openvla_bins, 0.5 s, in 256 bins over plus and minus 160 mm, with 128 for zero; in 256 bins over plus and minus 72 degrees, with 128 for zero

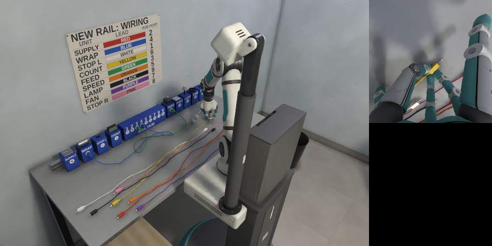R 152 -31 1718, 8 74 67, 71 43 -56, 11, tips 0 -12 148, 109 -35 132, 8 12 148, -8 11 147, -113 -36 129. Base. Camera 969, 1 -82 -57

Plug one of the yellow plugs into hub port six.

128 110 116 128 128 128 0 128 131 125 120 130 135 126 126 125 131 125 126 135 131 134 128 128 128
